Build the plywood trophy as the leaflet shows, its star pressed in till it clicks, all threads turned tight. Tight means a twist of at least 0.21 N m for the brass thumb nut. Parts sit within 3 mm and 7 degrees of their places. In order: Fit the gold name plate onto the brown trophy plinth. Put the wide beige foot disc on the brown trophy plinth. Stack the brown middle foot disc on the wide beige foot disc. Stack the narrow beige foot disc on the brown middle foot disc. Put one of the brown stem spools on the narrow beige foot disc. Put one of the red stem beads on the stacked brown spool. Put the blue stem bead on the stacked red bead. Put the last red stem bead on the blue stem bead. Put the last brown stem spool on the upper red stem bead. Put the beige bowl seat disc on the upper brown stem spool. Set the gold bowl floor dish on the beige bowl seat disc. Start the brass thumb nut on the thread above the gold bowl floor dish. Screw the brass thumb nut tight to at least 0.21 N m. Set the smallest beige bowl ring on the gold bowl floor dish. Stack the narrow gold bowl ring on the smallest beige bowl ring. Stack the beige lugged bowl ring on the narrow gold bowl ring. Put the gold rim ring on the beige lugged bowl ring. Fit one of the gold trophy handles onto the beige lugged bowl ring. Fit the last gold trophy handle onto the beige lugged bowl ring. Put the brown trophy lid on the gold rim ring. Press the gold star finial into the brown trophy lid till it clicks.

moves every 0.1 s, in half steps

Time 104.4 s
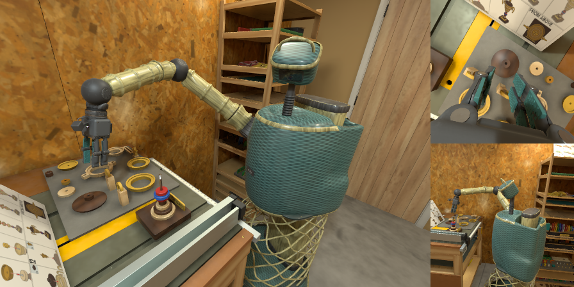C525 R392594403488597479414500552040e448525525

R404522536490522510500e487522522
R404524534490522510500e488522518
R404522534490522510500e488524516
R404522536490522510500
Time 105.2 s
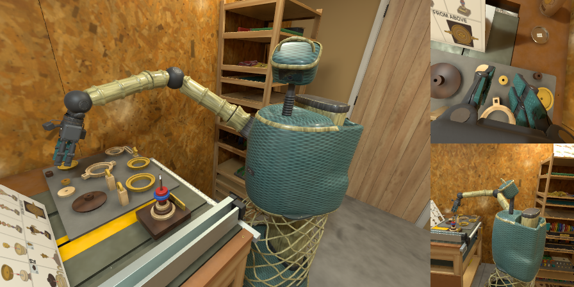C525 R349604420468590472435500576040e442536529

R402524536491522512500e485526493
R404522534493520513500e485526486
R407522533494520511500e483530484
R415528530496516509500e482534482
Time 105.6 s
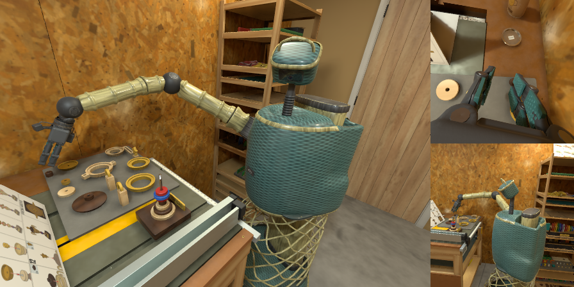C525 R328609428457586473448500585040e438543527

R429534525498510508500
R458532515
R483524504
R496512499
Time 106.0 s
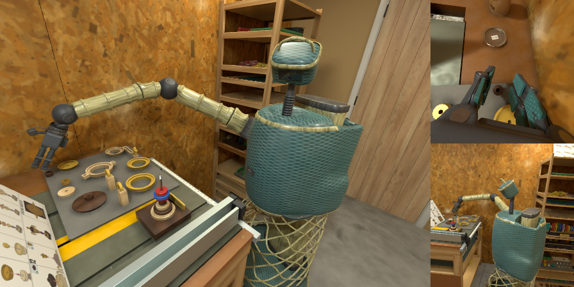C525 R318616432453584474452500588040e435549524

hold
hold
hold
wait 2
R502498498
